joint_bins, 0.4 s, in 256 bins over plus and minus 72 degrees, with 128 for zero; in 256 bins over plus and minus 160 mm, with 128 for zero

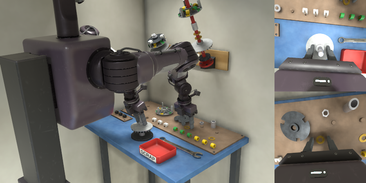R joints 91 3 -127 54 -55 12 -24, 629 -68 875, 17 -2 -99, -13 -99 0, 46. L joints 101 23 -120 118 -61 -23 -5, 427 59 930, 34 -4 -94, -12 -99 0, 40. Torso joints 790. Base. Camera -411 -786 1472, 66 68 -31, 70 -71 -5

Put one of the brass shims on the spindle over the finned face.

125 128 132 125 125 125 124 106 128 128 128 128 128 128 128 94 128 128 128 128
